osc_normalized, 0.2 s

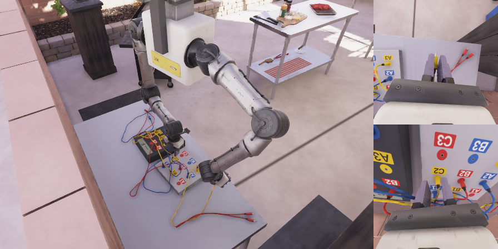R 182 128 90, 7 1 -100, -19 98 0, 26. L 170 474 176, -61 11 -78, 28 96 -8, 11. Base. Camera 768 846 1163, -50 -53 -68, -71 70 -2

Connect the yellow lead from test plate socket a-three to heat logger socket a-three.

[0.000, 0.000, 0.000, 0.000, 0.000, 0.000, 0.44, 0.000, 0.000, 0.000, 0.000, 0.000, 0.000, 1.00, 0.000, 0.000, 0.000]
